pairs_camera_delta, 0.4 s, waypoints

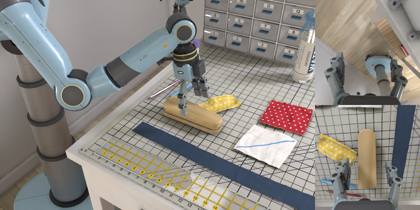R 103 -3 974, 19 83 52, -57 53 -62, 84. L 106 -357 1484, 4 79 61, 20 60 -78, 104. Camera 665, -4 -79 -61

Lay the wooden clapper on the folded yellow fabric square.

R: position x=+2 y=+30 z=+27 rotation rx=+0.1 ry=+1.6 rz=+1.5 grip=-14 | L: position x=+0 y=+0 z=+0
